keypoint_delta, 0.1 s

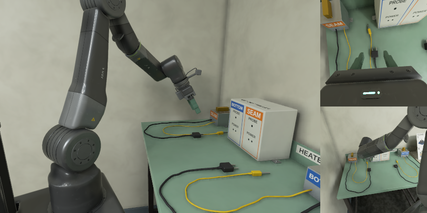R 164 216 841, 50 87 5, 10 0 -99, 58. Camera 355, 0 24 97, 100 0 0

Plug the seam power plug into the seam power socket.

R500521500
